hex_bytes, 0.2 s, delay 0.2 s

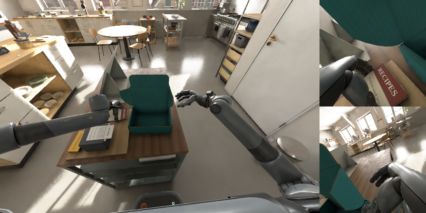R 111 425 450, -88 47 -1, -1 1 100, 56, tips 16 10 124, 27 83 125, 6 84 124, -16 83 121. L -268 530 445, 0 100 0, 11 0 -99, 90, tips 17 13 121, 28 -94 125, 6 -93 125, -17 -93 121. Base. Camera 1413, 0 72 69, 100 0 0

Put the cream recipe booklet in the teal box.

8008008008008008006A78008008008008008008008008008008008008008007BC800800800369800800800800800800800800800800800800800800800
